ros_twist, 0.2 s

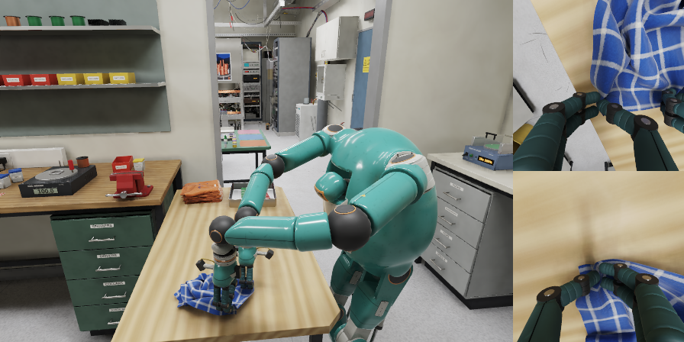R 473 126 14, 0 2 -100, 32 95 2, 0, tips 0 -7 140, 12 9 143, -12 8 144. L 552 258 62, 0 -1 -100, -50 -87 1, 0, tips 0 7 142, 12 -6 144, -12 -6 144. Base. Camera 585 909 668, -17 -93 -32, -98 19 -2

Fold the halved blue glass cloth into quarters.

right_twist: {linear: {x: 0.000, y: 0.000, z: 0.000}, angular: {x: 0.00, y: 0.00, z: 0.00}}
right_gripper: {position: 0.000}
right_thumb: {thumb_x: 0.000, thumb_y: -0.011, thumb_z: 0.010}
right_index: {index_x: 0.000, index_y: 0.009, index_z: 0.006}
right_middle: {middle_x: 0.000, middle_y: 0.012, middle_z: 0.007}
left_twist: {linear: {x: 0.000, y: 0.000, z: 0.000}, angular: {x: 0.00, y: 0.00, z: 0.00}}
left_gripper: {position: 0.000}
left_thumb: {thumb_x: 0.000, thumb_y: 0.000, thumb_z: 0.000}
left_index: {index_x: 0.000, index_y: 0.000, index_z: 0.000}
left_middle: {middle_x: 0.000, middle_y: 0.000, middle_z: 0.000}
cmd_vel: {linear: {x: 0.000, y: 0.000}, angular: {z: 0.00}}
